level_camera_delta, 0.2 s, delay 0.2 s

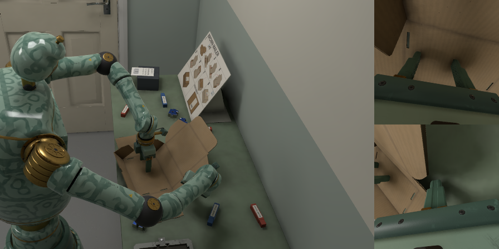R 105 1217 1142, -23 83 51, 87 41 -27, 0. L -77 1230 1283, 0 100 0, 38 0 -92, 64. Base. Camera 1245, 5 62 78, 100 -8 0

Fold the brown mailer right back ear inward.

R457484485502503498500 L500512500500500500500 B500500500
